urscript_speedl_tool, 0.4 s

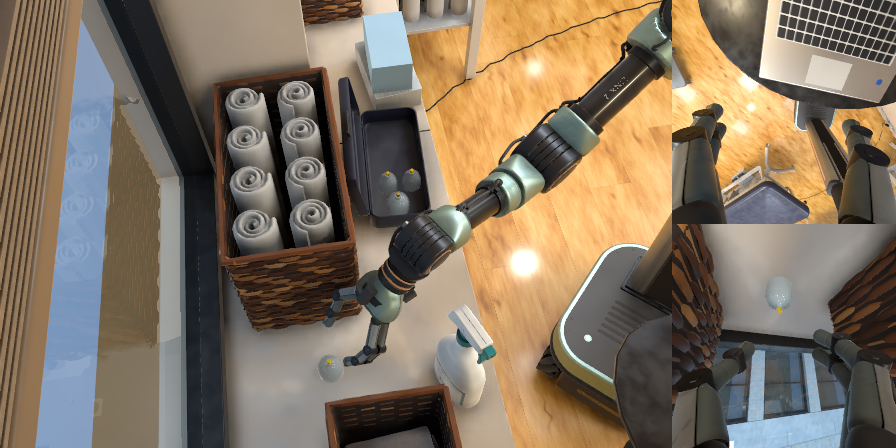R -71 1084 449, -59 73 -35, 50 0 -86, 64, tips 0 -42 145, 12 40 147, -12 40 146. L 794 860 243, 0 100 0, -79 0 61, 126, tips 0 75 145, 12 -74 147, -12 -74 147. Camera 1207, -6 84 53, 100 8 0

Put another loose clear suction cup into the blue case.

speedl(in_tool([0.025, -0.007, 0.046, 0.04, -0.01, 0.04]), a=5) # right
rq_move(124) # right
set_thumb([0.000, 0.000, 0.000]) # right
set_index([0.000, 0.000, 0.000]) # right
set_middle([0.000, 0.000, 0.000]) # right
speedl(in_tool([0.000, 0.000, 0.000, 0.00, 0.00, 0.00]), a=5) # left
rq_move(0) # left
set_thumb([0.000, 0.000, 0.000]) # left
set_index([0.000, 0.000, 0.000]) # left
set_middle([0.000, 0.000, 0.000]) # left
